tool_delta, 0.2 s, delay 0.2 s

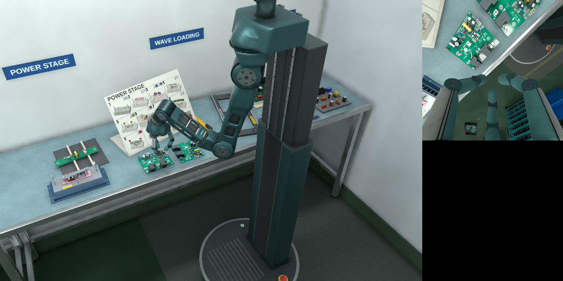R -223 996 1197, 0 100 0, 66 0 -75, 26, tips 0 -22 152, 18 11 152, -18 10 152. Base. Camera 1145, 0 62 78, 100 1 0

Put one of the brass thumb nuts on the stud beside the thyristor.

R499500500500500500499i500500500m500500500 B460500502
